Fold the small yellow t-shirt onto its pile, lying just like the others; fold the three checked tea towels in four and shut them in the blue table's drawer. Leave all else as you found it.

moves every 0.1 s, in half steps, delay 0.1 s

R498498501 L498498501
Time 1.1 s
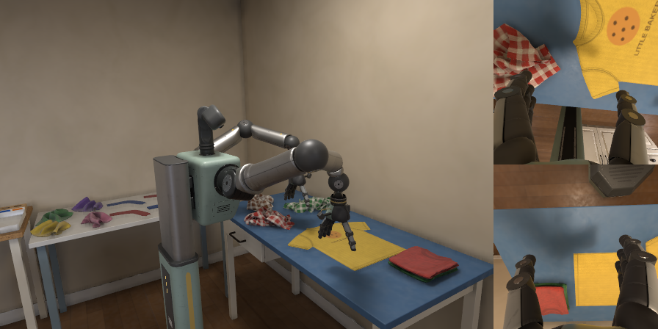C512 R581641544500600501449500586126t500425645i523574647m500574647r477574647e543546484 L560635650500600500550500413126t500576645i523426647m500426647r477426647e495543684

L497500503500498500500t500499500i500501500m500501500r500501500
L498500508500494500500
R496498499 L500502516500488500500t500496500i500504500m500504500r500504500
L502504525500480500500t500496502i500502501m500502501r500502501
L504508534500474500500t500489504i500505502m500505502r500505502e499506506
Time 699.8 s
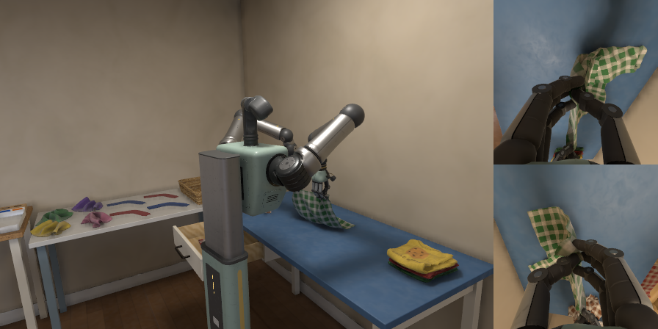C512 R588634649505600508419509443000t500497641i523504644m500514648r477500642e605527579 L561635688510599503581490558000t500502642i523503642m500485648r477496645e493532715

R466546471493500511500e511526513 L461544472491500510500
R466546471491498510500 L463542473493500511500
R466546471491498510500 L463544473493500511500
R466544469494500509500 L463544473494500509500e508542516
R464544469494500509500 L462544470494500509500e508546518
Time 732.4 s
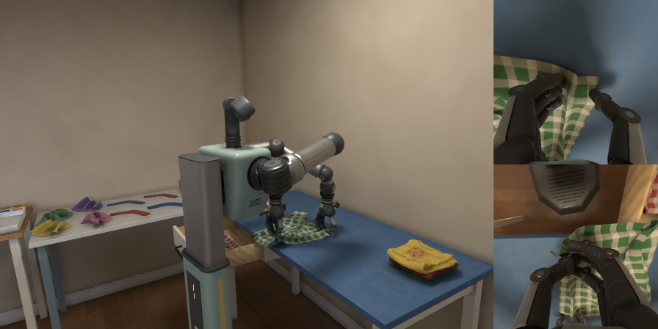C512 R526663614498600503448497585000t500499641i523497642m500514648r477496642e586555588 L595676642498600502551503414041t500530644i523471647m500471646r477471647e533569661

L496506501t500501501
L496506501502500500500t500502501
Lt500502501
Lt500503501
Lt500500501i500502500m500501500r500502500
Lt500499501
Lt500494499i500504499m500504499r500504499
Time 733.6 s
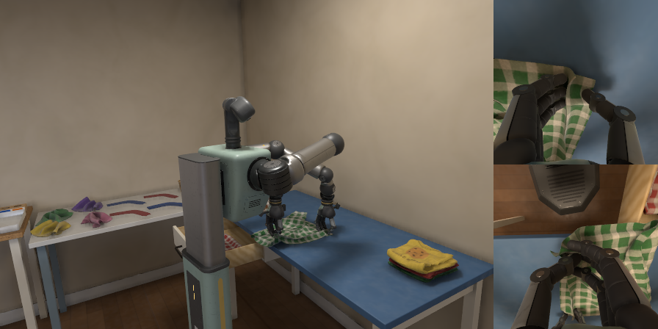C512 R526662614498600503448497585000t500499641i523497642m500514648r477496642e586555588 L595677643498600503550504414019t500516641i523479645m500480645r477480645e533570661

Lt500502502i500502501
Lr500501501
Lt500504502i500500501m500499501r500499501
Lt500507502i500498501m500497501r500497501
Lt500509503i500496501m500497501r500496501
Lm500497501r500496501
Lt500510503i500496501
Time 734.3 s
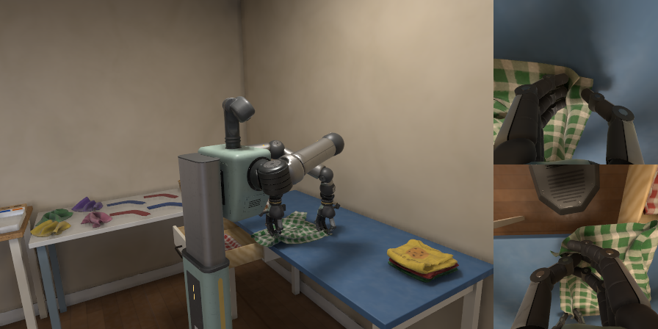C512 R526662614498600503448497585000t500499641i523497642m500514648r477496642e586555588 L595676643498600503550504414024t500519643i523478646m500477647r477478647e533570661

Lt500508502i500499500m500501500r500499500
Lt500508503i500499501r500501500
L497506497t500504502i500501500m500502500r500502500
Lt500501501
Lt500495499i500504499m500504499r500504499
Lt500489497i500507498m500507498r500507498
Lt500487496i500509498m500508498r500508498
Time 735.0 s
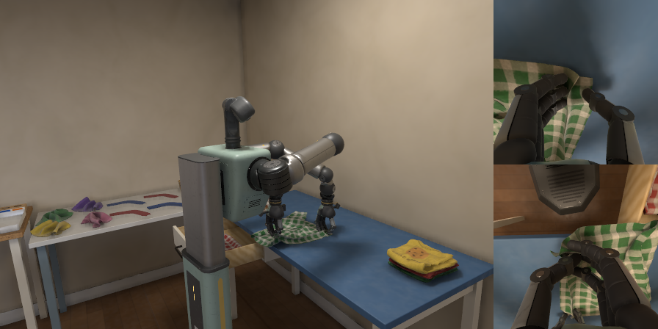C512 R526662614498600503448497585000t500499641i523497642m500514648r477496642e586555588 L595676642498600503550503414017t500517643i523480646m500482646r477482646e533570661

Lt500487495i500508498m500508498r500508498
L496504499t500492497i500506499
Lt500508504i500497502m500497502r500497502
hold
Lt500506504i500497502m500497502r500497502
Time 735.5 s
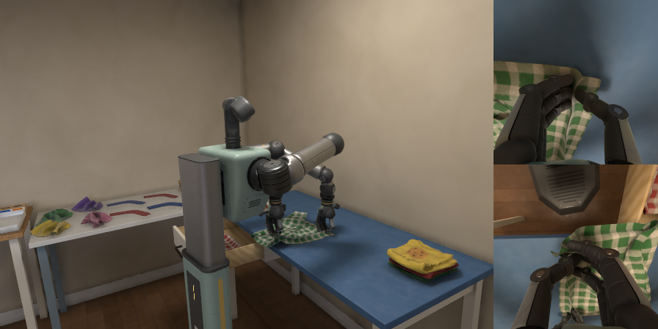C512 R526662614498600503448497585000t500499641i523497642m500514648r477496642e586555588 L595677642498600503550504414007t500511642i523486645m500487645r477487645e533570661

Lt500499501i500499501m500500501r500500501
Lt500497500i500501500m500501500r500501500
Lt500493498i500504499m500504499r500504499
Lt500491497i500505499m500505499r500505499
Lt500490495i500506498m500507498r500507498
L497504497t500489495i500507498m500507498r500507498
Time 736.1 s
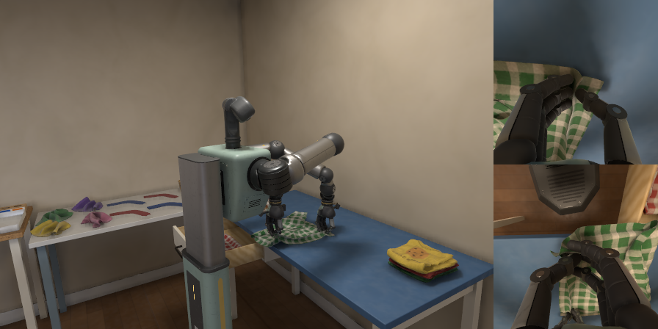C512 R526662614498600503448497585000t500499641i523497642m500514648r477496642e586555588 L595677643498600503550504414000t500506642i523489644m500489645r477491645e533570661

Lt500488494i500506498m500508497r500506498
L497504497t500487493i500506498m500510497r500506498
Lt500486492i500506498m500511497r500506498
Lt500485492
Lr500505498
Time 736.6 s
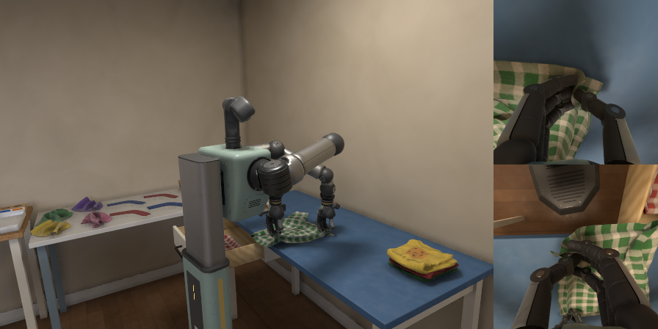C512 R526662614498600503448497585000t500499641i523497642m500514648r477496642e586555588 L595677643498600503550504414000t500505641i523493643m500488645r477495644e533570661

Li500505498m500512496
Lt500485492
Lm500513496r500504498
hold
L496498501
R500496500 L496488501i500505498
R501492502 L495470503r500504498
R501486502 L495452505m500514495
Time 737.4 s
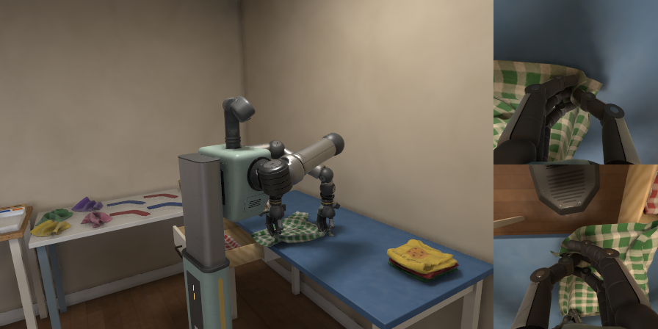C512 R527662614498600503448497585000t500499641i523497642m500514648r477496642e587554587 L595675643498600503550504414000t500504642i523495643m500487646r477497643e533568662

R501482502 L495438511t500485491
R503476503 L494434515498498500500
R505468503500500498500 L497432522
R505462505499500496500 L500434527498498501500
R506456508499498496500e494462488 L501436531496498501500
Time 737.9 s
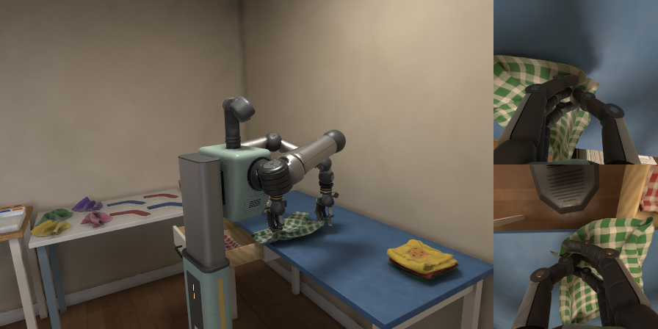C512 R528656615499600503448497585000t500499641i523497642m500514648r477496642e587549585 L595659647498600502551503414000t500504642i523495643m500487646r477497643e529557666

R506452508e494456482 L500438535496498501500
R508448508499500496500e496462483 L498440536498498501500
R508446508499498496500e496464481 L496438536498496501500
R509446506499494496500 L494438536498492500500
R511448507501490496500 L491438537498490500500i500505499r500504499
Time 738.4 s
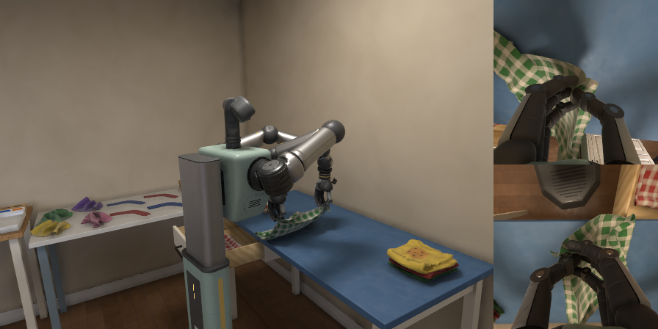C512 R531642617503600502446499584000t500499641i523497642m500514648r477496641e585537580 L595642657497600499554501416000t500504642i523495643m500487646r477497643e524548670

R513446505501486496500 L489440537500486498500
R514444503501482496500 L487440538501482496500e476464515
R514442501501482496500 L485440538501480496500i500505498m500515495e475458511
R516442502501482496500 L485438540503480497500r500504498
R518442500501480496500 L485440540503480497500t500484491
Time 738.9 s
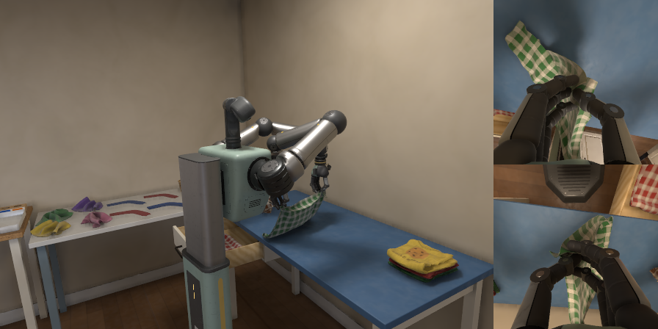C512 R535628619506600504434501575000t500499641i523497642m500514648r477496641e584528572 L592626667500600499566499425000t500504642i523496644m500487646r477498643e517538674

R518440500501480496500e496462458 L484440541501480496500e476468505
R521438499501482496500e483446449 L484440541500480498500e475462500
R521438499501482496500e480446446 L483440539503482497500e478468499
R523438497501480496500e487462450 L481440537503482497500i500505498e479474501
R525440498501480496500e494474455 L482444535501480496500e480472497
